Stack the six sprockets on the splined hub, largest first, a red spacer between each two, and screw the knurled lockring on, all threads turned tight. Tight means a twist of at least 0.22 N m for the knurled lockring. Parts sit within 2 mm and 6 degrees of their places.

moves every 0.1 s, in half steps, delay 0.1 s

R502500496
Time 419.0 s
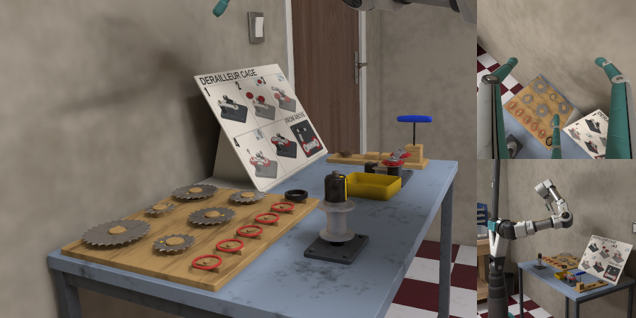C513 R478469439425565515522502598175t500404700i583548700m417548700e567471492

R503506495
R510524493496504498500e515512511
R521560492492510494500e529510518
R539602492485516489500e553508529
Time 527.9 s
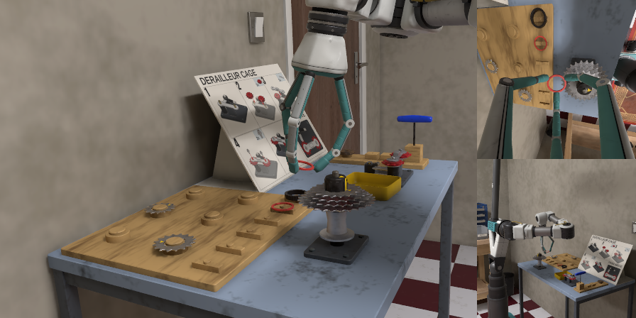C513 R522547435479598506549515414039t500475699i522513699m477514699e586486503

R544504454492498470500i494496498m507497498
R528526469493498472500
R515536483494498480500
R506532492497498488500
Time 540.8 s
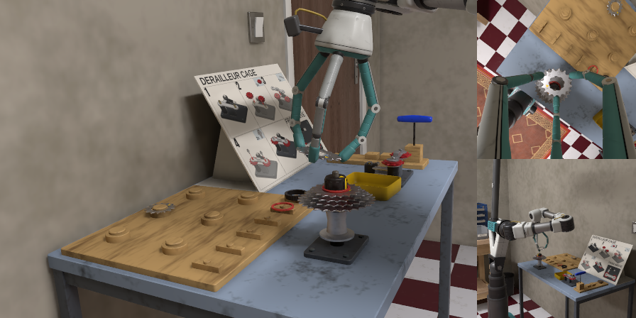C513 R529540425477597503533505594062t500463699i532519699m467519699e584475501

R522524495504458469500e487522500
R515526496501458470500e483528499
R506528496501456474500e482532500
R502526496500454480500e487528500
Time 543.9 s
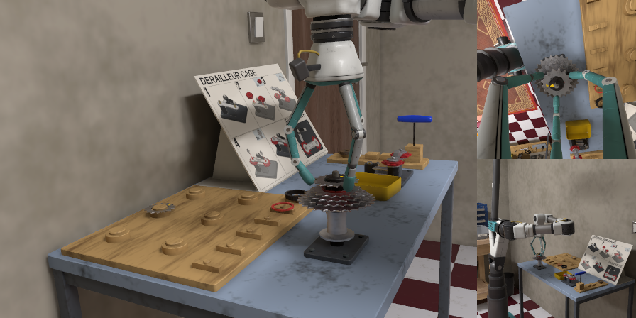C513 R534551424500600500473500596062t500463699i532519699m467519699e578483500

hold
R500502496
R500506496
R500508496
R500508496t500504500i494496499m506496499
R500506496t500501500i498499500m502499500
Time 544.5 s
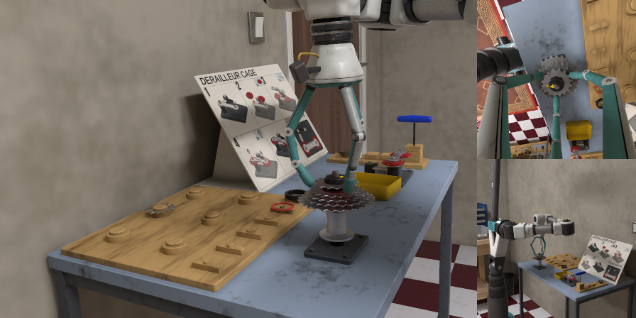C513 R534552424500600500473500596062t500463699i532519699m467519699e578483500

Rt500499500i501500500m499500500
Rt500499500i501501500m499501500
Rt500498500i502501500m498501500
Rt500498500i502501500m498501500
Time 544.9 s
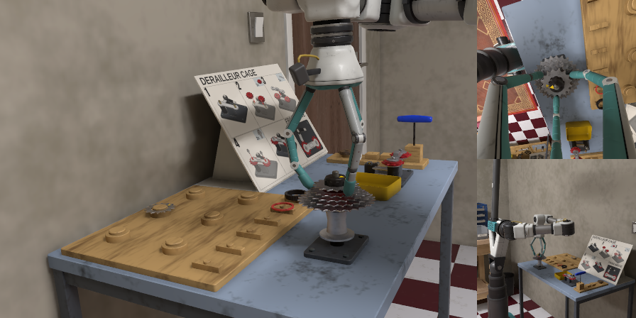C513 R534553424500600500473500596066t500461699i534520699m465520700e578483500

Rt500497500i503501500m498501500
Rt500497500
Ri502501500m499501500
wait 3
R502486496500510500500t500505500i495497500m505497500
R501470498501518503500t500511500i490494500m510494500
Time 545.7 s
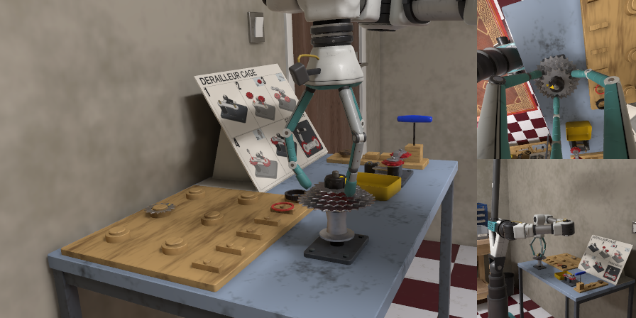C513 R534553424500600500473500596072t500458699i537521699m463521700e578483500

R498456508502528510500t500510499i487492498m513492498
R494454522505534518500t500501500i499500500m501500500
R482468547506538525500t500502500i499500500m501500500
R470486574507540528500t500513498i486492497m515492497
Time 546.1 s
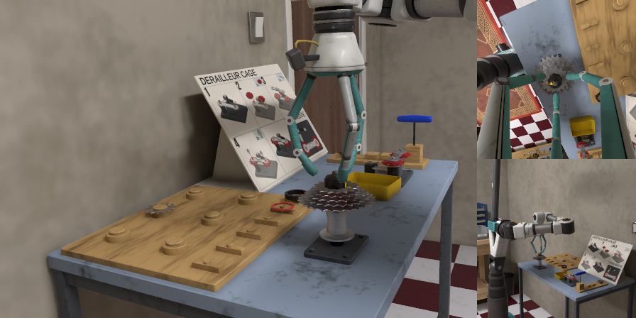C513 R533547425496600501485499599049t500467699i526515698m474515698e580480501

R459510596505540527500t500501500i499499500m502499500e596516530
R453530610502542523500t500506499i492495498m508495498e596524525
R449550613499544513500t500494502i508505502m491505502
R447562612494544504500
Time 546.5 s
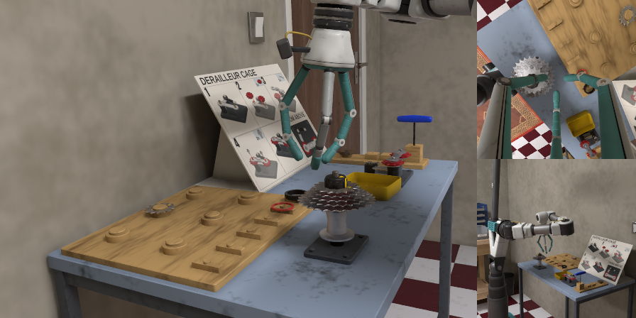C513 R526547439483598506507496600040t500471698i522513698m478513698e593481505

R451572601491542491500
R456576585488542483500t500498500
R467574562488540479500
R474568541489538477500
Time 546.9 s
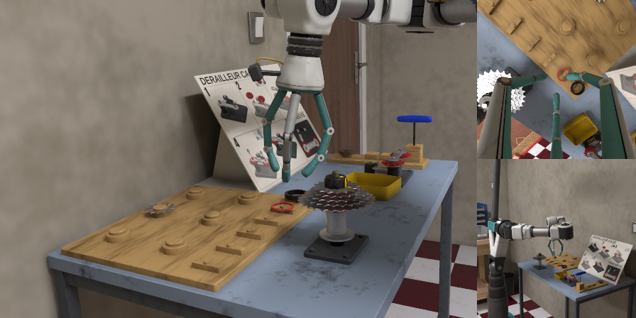C513 R519555455484599505527499596049t500469700i527516699m473516699e600486506

R485554522491532481500
R491542509494526484500
hold
R499512497
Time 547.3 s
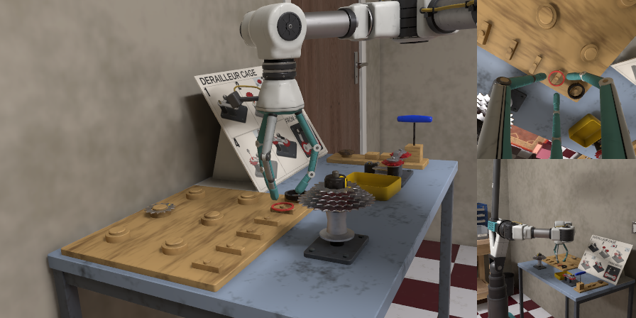C513 R516566462498600501548500588050t500468699i527516699m473516699e595491506

R502504496500504500500
hold
R502500496
hold
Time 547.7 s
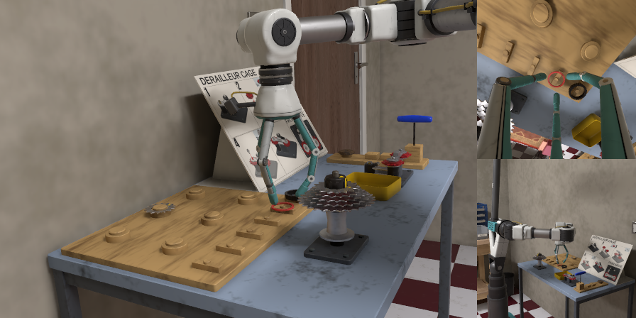C513 R516568462500600500551500586050t500468699i527516699m473516699e594492505

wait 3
R500510496
R500518496
R500526496
R502528496
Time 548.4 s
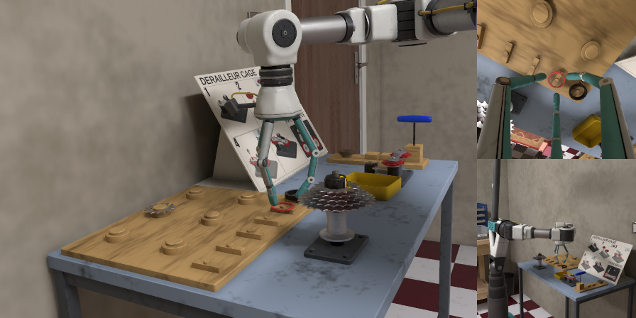C513 R516569462500600500551500586050t500468699i527516699m473516699e594492505

R502524496
R501520498
hold
hold
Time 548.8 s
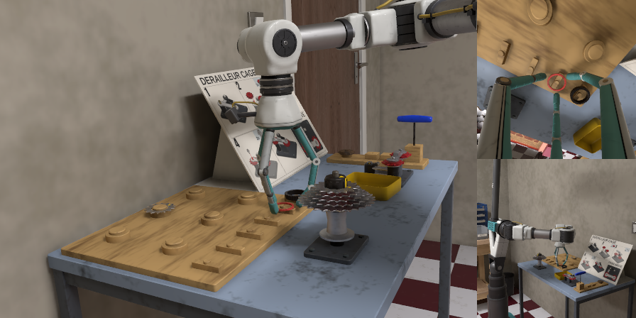C513 R516573462500600500551500586050t500468699i527516699m473516699e594494505

R502502496
Rt500503500i498499500m502499500
Rt500505500i496498500m504498500
Rt500505500
Rt500505500i497498500m504497500
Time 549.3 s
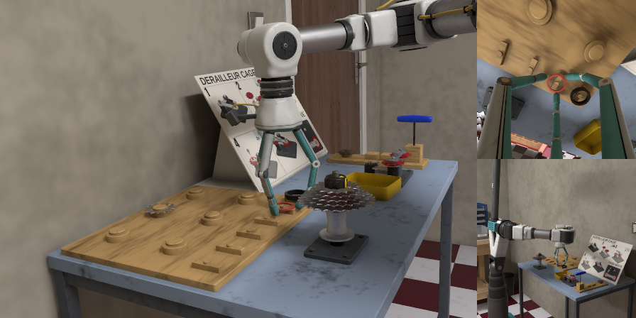C513 R516573462500600500551500586048t500470699i526515699m474515699e594494505

Rt500501500i499499500m502499500
Rt500504499i494496499m506496499
hold
Rt500506498i493496498m506496498
Rt500505499
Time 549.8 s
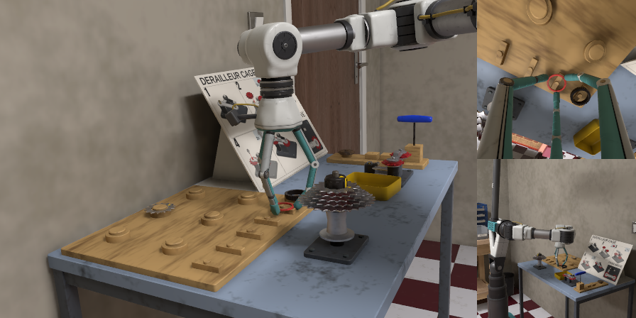C513 R516573462500600500551500586040t500474699i523513699m477513700e594494505

hold
Rm507496498
hold
hold
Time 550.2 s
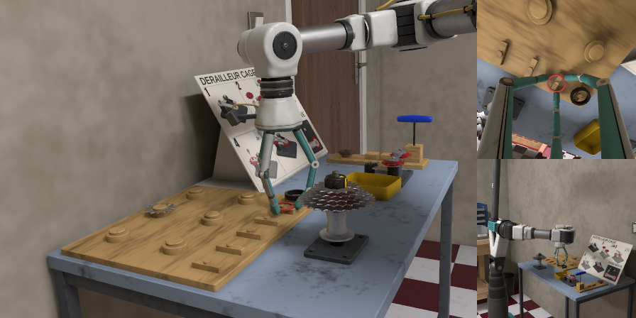C513 R516573462500600500551500586039t500474699i522513699m477513699e594494505

R502488496501500503500
R503474495502498505500
R508452488506488511500
R514436476508476517500e522472504
R523422456510466520500
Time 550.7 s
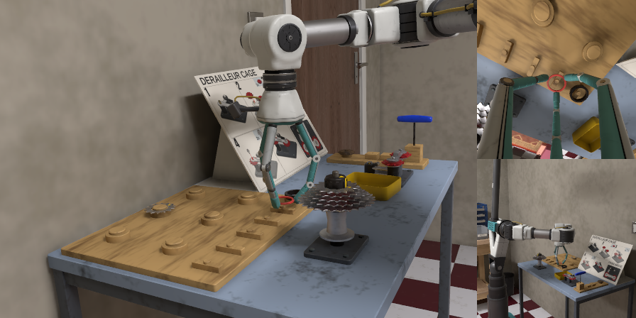C513 R516570461497600501550501587039t500474699i522513699m477513699e595493506

R533414438512462521500
R542414420513460519500
R545418409514460518500
R549426401511458510500
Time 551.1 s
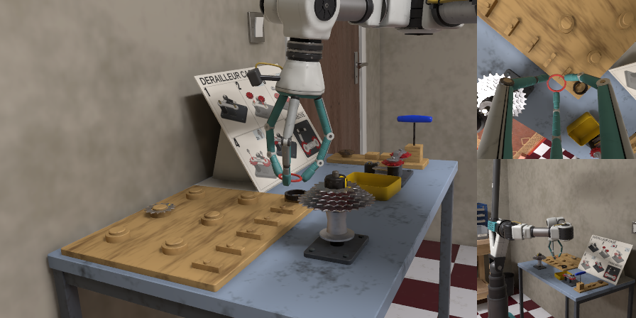C513 R520555452484599506530499595039t500474699i522513699m477513699e599487506

R548434397509458500500
R546446398505458489500e441464485
R541458402500460480500e432468481
R537476411498460475500
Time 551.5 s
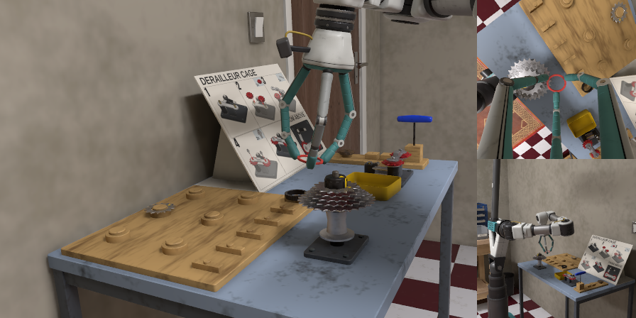C513 R527546439481598507510495599039t500474699i522513699m477513699e593480505

R531492424495462473500
R522514444494460475500
R513530464493462477500
R507536481494466484500
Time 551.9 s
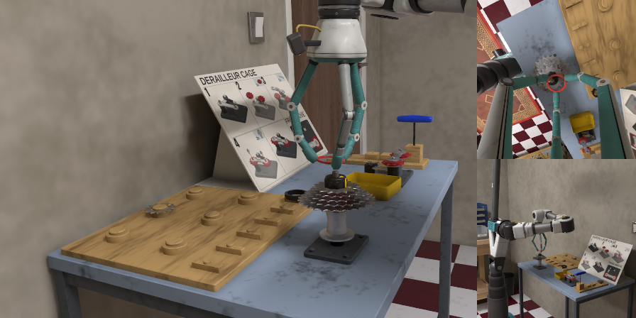C513 R533543426493600503488497599039t500474699i522513699m477513699e581477501

R504530491498474490500
R503520495
hold
hold
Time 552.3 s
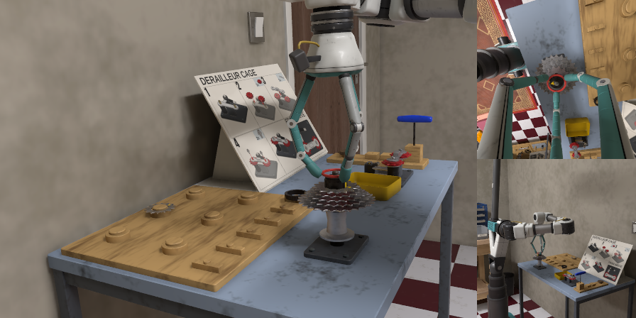C513 R534548424500600500472500596039t500474699i522513699m477513699e578481500

R500502496500498500500
hold
hold
hold
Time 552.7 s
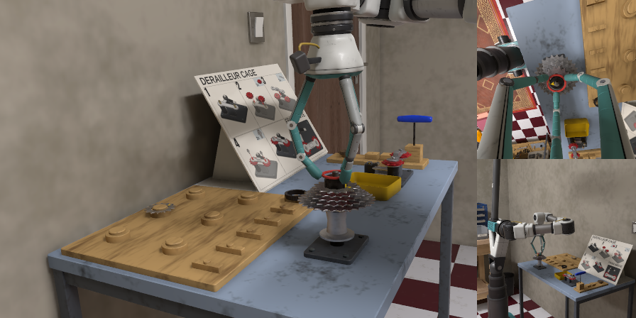C513 R534549424500600500471500596039t500474699i522513699m477513699e578481500

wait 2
R501502498
hold
R501506498
hold
R502508496
R502508496
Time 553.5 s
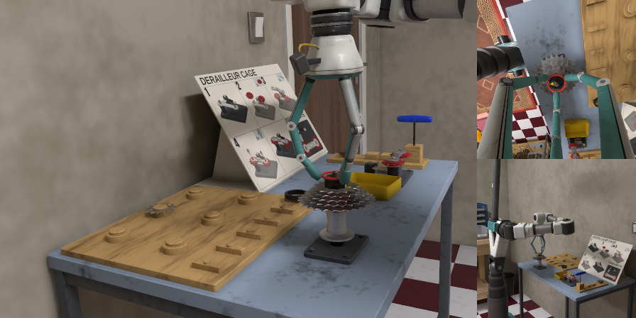C513 R534549424500600500471500596039t500474699i522513699m477513699e578482500

R502510496
R500508496
R500508496
R500506496
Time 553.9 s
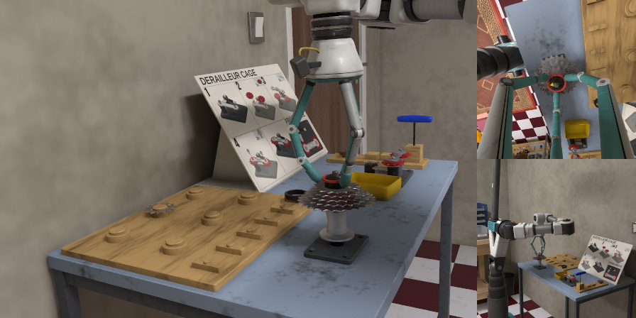C513 R534550424500600500471500596039t500474699i522513699m477513699e578482500

R502506496
hold
R502502496
hold
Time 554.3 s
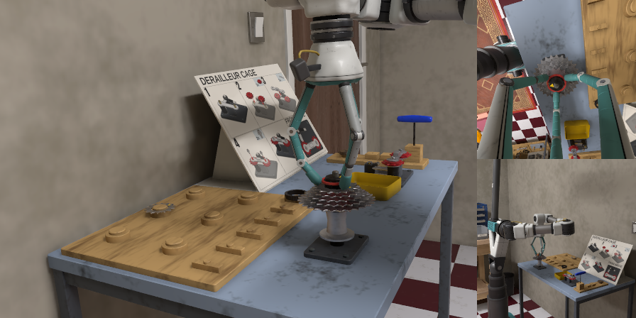C513 R534551424500600500471500596039t500474699i522513699m477513699e578483500

hold
Rt500502499i497499499m503499499
Rt500501500i500500501m500500501
Rt500499500i501500500m499500500
Rt500498500i501501500m499501500
Rt500497500i502501499m498501499
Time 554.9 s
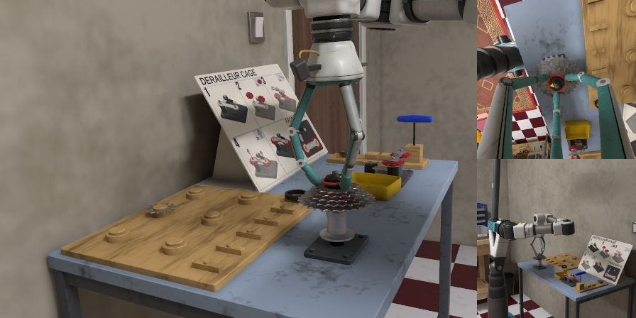C513 R534551424500600500471500596041t500474699i523514700m476514700e578483500

Rt500497500i502501500m497501500
Rm498501500
Rt500498500i501501500
Ri501501500
hold
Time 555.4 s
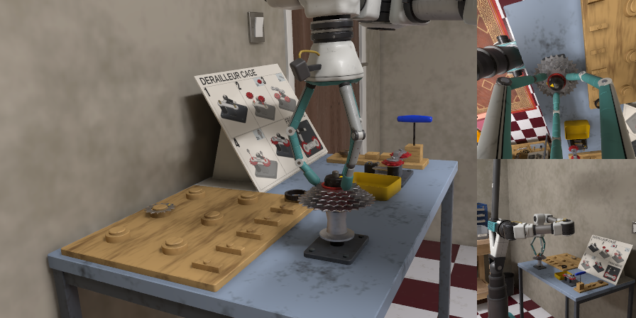C513 R534551424500600500471500596048t500469699i526515699m474515699e578483500

hold
R502488496502498505500t500497500i503501500m497502500
R499474497504496511500t500492500i508504500m492505500
R486462507506492520500m493504500
R467458518509492528500t500495500
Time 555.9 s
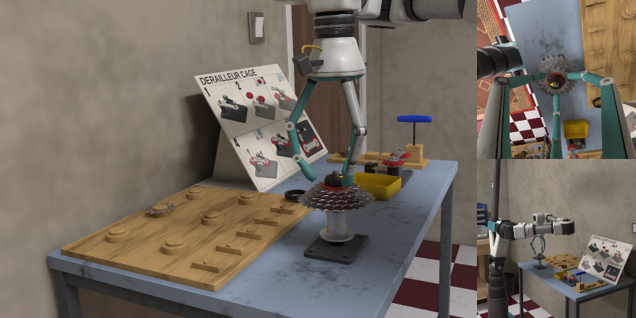C513 R534549424497600501470498595059t500464699i531518699m469518699e579482500

R440464534512492535500
R420472549515492538500e537486511
R402484558516492541500
R392492564516492541500
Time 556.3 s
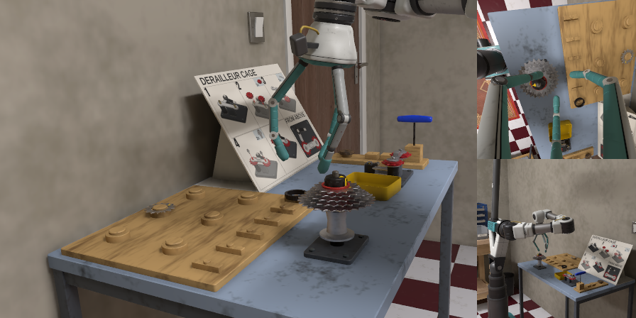C513 R523543431479598506467487593065t500461699i534519699m467519699e582478501

R389502567516492541500
R386508568515490538500
R384512569514490531500
R384516569513488519500e501522503
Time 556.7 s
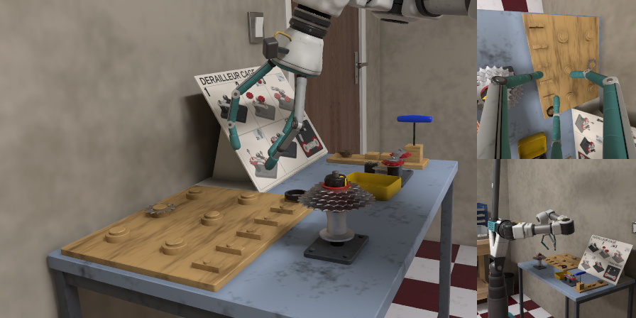C513 R504543442458590512467472590065t500461699i534520699m467519699e587480503

R381520570510488507500
R381524570506488496500
R378528571502488486500
R378536571497490474500
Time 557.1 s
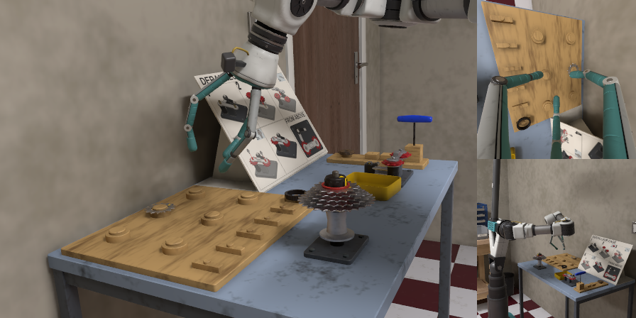C513 R487545452454588514463467587065t500461699i534519699m467519699e585482503

R379544569494490466500
R382552564491492463500
R394560556490492460500
R411566549490492460500
